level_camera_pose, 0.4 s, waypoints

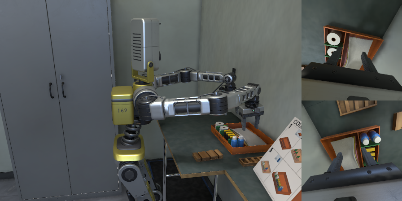R 509 543 1197, 8 99 9, -99 9 -14, 59. L 478 544 1415, 10 99 -8, 99 -9 15, 61. Base. Camera 674, 0 31 95, 100 1 0
R627636549508599509401509486059 L619636604510599492599491515061 B500500500

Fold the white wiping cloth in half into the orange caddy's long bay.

R617626544508599509401509486080 L608626609510599492599491514080
